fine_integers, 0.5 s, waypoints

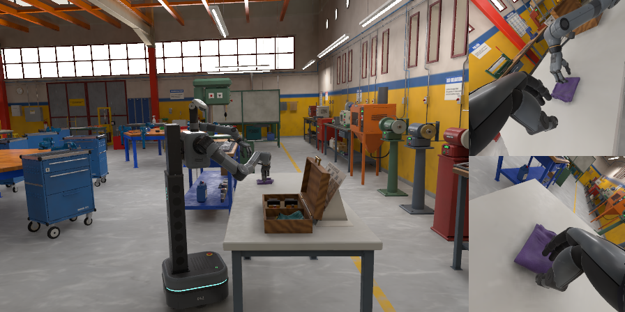R 586 22 839, 0 -1 -100, 38 93 -1, 37, tips 17 20 124, 26 74 125, 6 74 124, -13 40 67. L 528 272 995, 9 -15 -98, -49 85 -17, 34, tips 17 -22 124, 26 -72 124, 6 -72 124, -13 -40 67. Base. Camera -395 -2453 1429, 28 95 -15, 96 -29 -3
58566,2171,83879,-6065,-30803,191,3739,1662,1986,12362,2596,7369,12481,560,7380,12440,-1308,4000,6685,52770,27194,99506,-8008,29750,-2601,3396,1714,-2179,12354,2585,-7236,12424,560,-7215,12411,-1309,-4017,6688,0,0,0

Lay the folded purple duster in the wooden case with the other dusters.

58618,2184,82051,-6052,-30799,321,3764,1670,1960,12364,2630,7372,12480,560,7451,12436,-1324,4008,6650,52761,27178,99511,-8007,29751,-2601,3418,1722,-2154,12355,2539,-7246,12421,560,-7222,12407,-1328,-3988,6634,28,0,-3
